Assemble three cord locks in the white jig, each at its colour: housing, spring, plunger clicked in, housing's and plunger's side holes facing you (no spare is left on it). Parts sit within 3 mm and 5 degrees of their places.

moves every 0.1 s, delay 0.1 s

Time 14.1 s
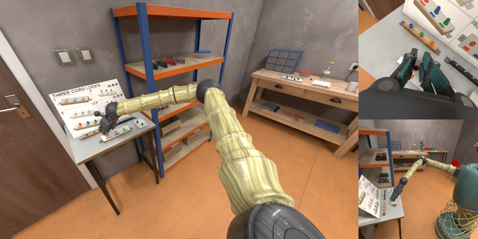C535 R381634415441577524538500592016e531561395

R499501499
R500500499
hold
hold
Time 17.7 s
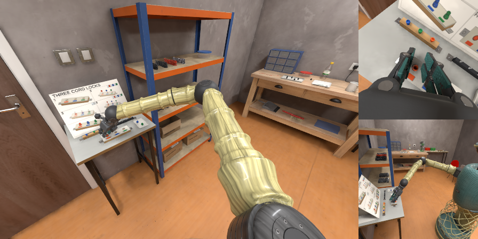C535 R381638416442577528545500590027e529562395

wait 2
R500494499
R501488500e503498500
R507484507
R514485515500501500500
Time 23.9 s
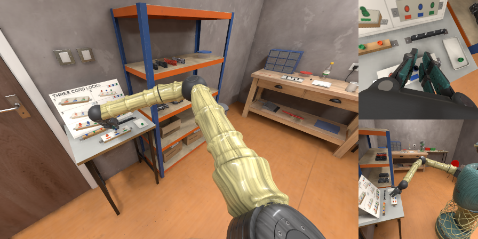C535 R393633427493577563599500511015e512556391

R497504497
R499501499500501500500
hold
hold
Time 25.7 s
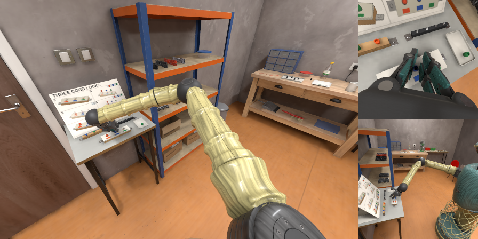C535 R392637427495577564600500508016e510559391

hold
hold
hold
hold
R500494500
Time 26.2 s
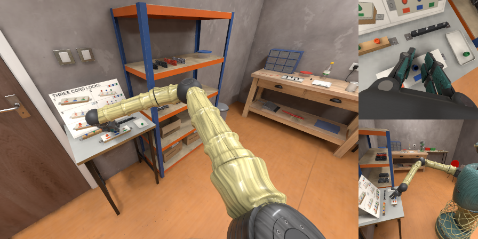C535 R392637426495577564600500508027e510559391

R501488500500499500500
R505486503500495500500
R511488508500491500500e523495504
R519491513500487500500e537498506
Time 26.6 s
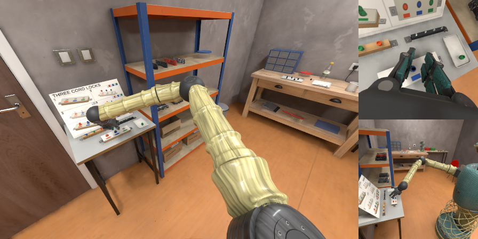C535 R394633428492577563599500513027e512557391

R525493517499484500500e547501507
R528495519499482501500
R529496520500482501500
R530499519500482500500
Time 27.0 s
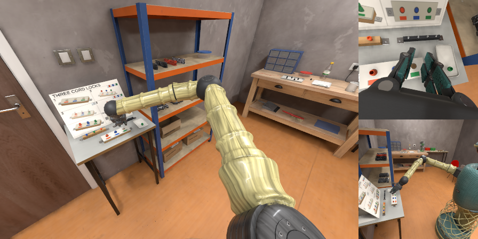C535 R405631435477577559593500536027e531557394

R530500519500481500500e551504499
R531502520499481500500e548508498
R531503520499482500500e543509497
R529505518500483500500
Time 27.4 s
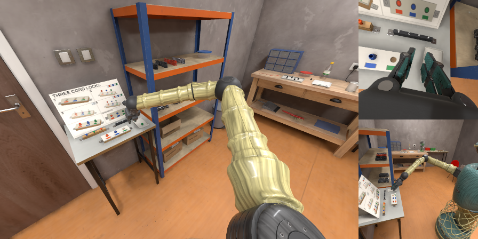C535 R418631444462578550579500561027e552558394

R526507516500483500500
R520508513499486500500
R514509509500490500500
R506508503500494500500
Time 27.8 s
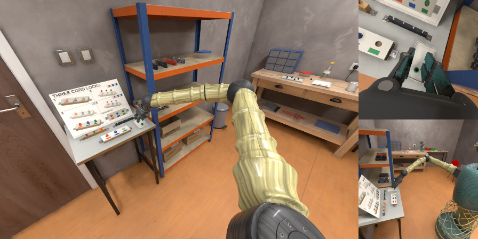C535 R428634450452578540564500577027e566561392

R502505501500497500500
hold
hold
hold
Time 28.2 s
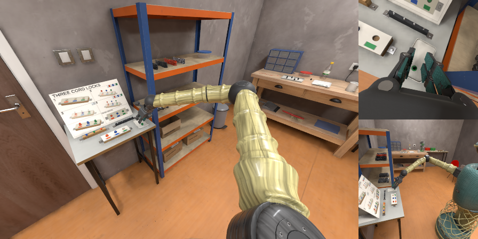C535 R429636451450578538560500580027e568562392

hold
R498499499
hold
hold
R500500499
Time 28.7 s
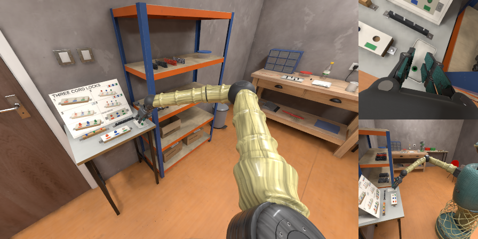C535 R429636451450578538560500580027e568562392

hold
R500504499
R499508499
R500509499
R500506499
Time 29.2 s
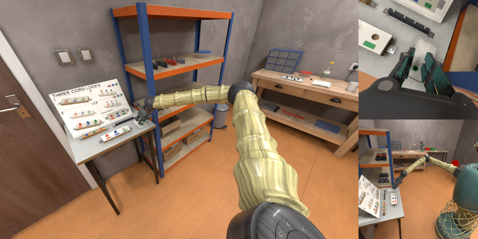C535 R429639450450578538560500580027e567563392

R500503499
R500502500e502504500
hold
hold
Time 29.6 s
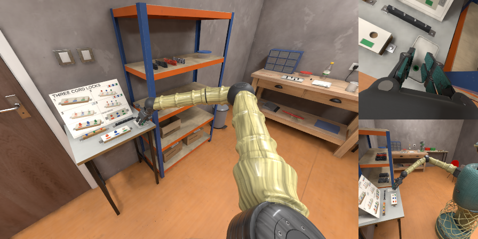C535 R429640450450578538560500580027e567564392

R499500499
R499500499500500500486
hold
hold
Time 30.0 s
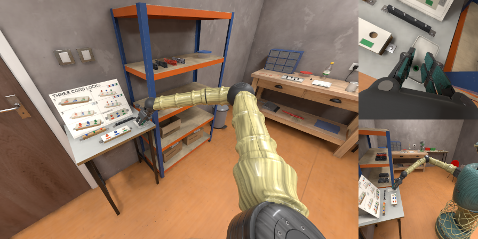C535 R429641450450578538560500580020e567564392

R500499499500500500494
hold
hold
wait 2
R500496500
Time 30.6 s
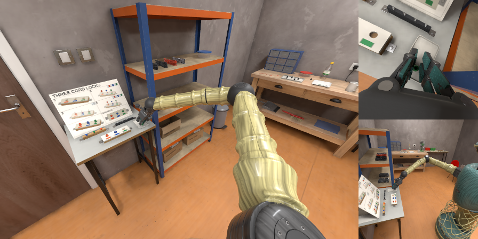C535 R429640450450578538560500580016e568564392

R499492499
R497488498500504500500
R493486496500509500500
R485486491500513500500
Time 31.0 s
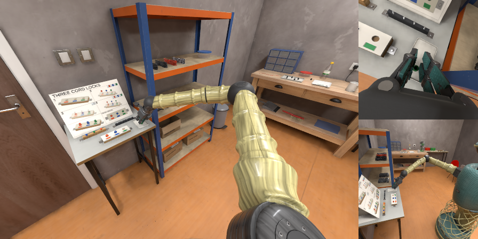C535 R428637450451578540564500577016e567563392

R479488487500515499500e474493504
R475491485500517499500e466495505
R474494485500518500500
R473497484501518500500
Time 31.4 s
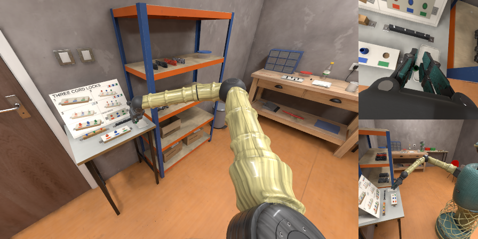C535 R419632445462578550580501560016e557560393

R473499484501518499500
R473500484500518499500e454498501
R474502485500517500500
R479504487500513500500
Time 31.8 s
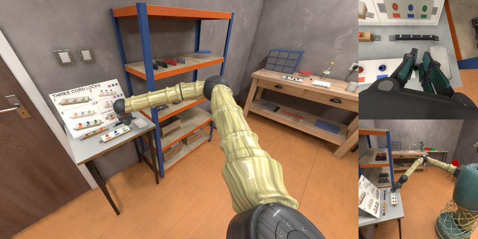C535 R408632438477578558593500537016e539557394

R484504490500510500500
R492504494500506500500
R497504498501503499500
hold
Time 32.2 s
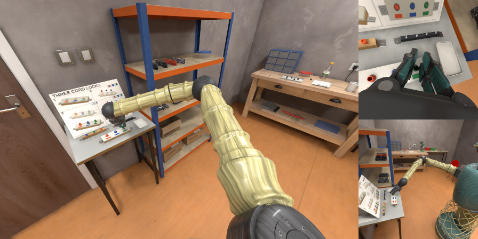C535 R402634435485578561597500524016e526557394

R499501499
hold
hold
R501499500
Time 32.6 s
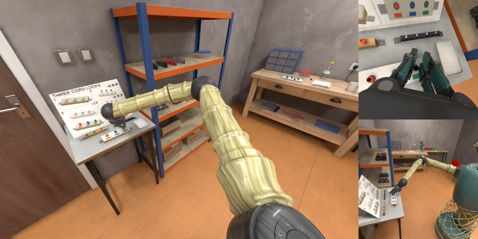C535 R402634435486578561597499524016e525557394

hold
hold
R500500500
hold
hold
hold
R500500500
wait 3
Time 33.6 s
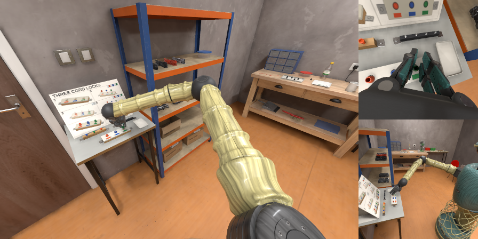C535 R402635435485578561597500524016e525557393

R500503500500501500500
R499506501
R499507501e499507501
R500506500
R500504500500501501500
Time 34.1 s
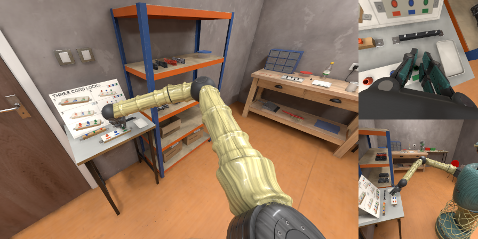C535 R402637436486578561597499523016e525559394

hold
hold
R500500500500500500510
hold
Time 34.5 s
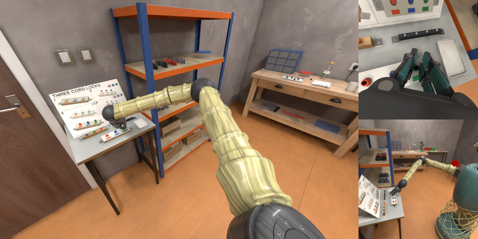C535 R402638436486578562598500522016e525560394

hold
hold
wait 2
R500494499
R499489501500499500500
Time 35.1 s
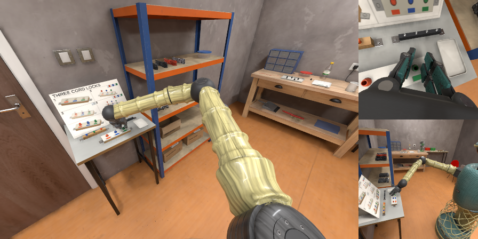C535 R402638436486578561598500522026e525560394

R492487508500497500500
R484490516500494500488
R475495526501492500500e485505499
R470499532502490500500e480511499
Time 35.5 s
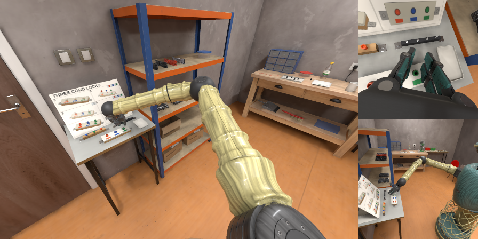C535 R399633439483578561596500527024e523557393

R473503530502491501500e481512499
R478504523501492501500
R487505514501495501500
R493504506501497501500
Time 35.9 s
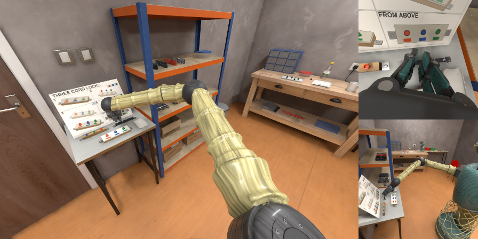C535 R387634452476577559592500539014e515562393

hold
R499500500
hold
hold
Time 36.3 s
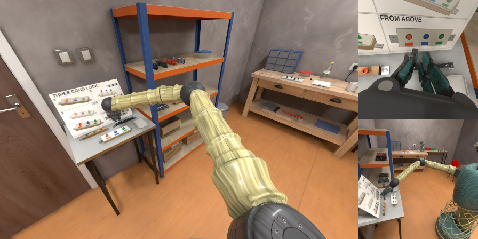C535 R385635454473576559591500541014e514563393

R501500500
hold
hold
hold
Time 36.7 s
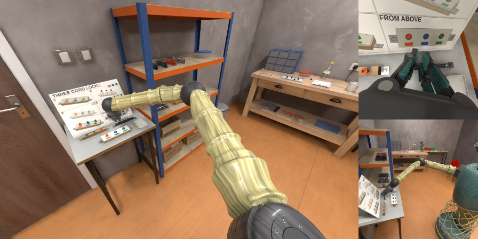C535 R386635454473576559591500541014e514563393

R498503500
R497506500
R498507499
R499505499
R499503499
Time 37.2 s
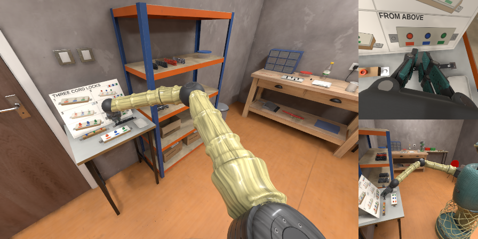C535 R385637454473576559591500541014e513564392

hold
hold
R500500500500500500486
hold
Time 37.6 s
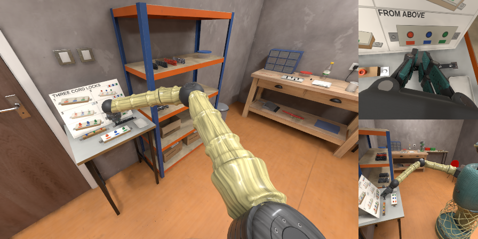C535 R385638454473576559591500541014e512564392

hold
hold
hold
hold
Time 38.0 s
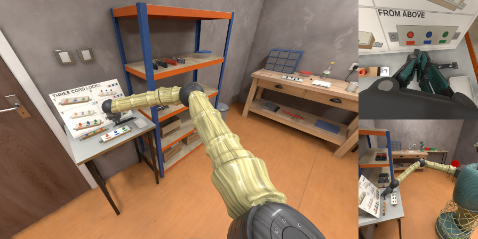C535 R385639454473576559591500541005e512564392

R500495499
R500490498
R500485493e504495500
R499484486500499500500
